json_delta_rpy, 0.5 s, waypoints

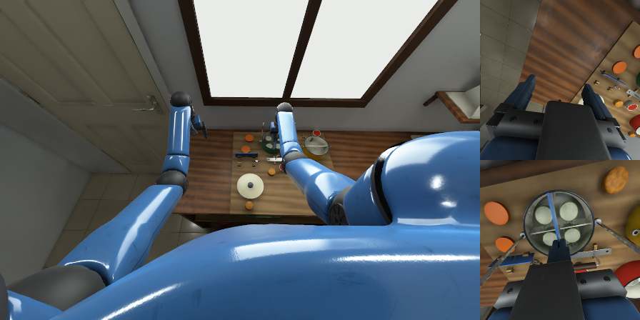R 614 -376 112, 1 0 -100, -26 -97 0, 2. L 634 74 246, 0 0 -100, 0 -100 0, 94. Base. Camera 94 -17 893, 48 -13 -87, -25 -97 0

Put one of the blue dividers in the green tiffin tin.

{"right": {"position": {"x": -0.5, "y": 0.1, "z": -12.7}, "grip": 0.00}, "left": {"position": {"x": 0.0, "y": 0.0, "z": -0.1}}}
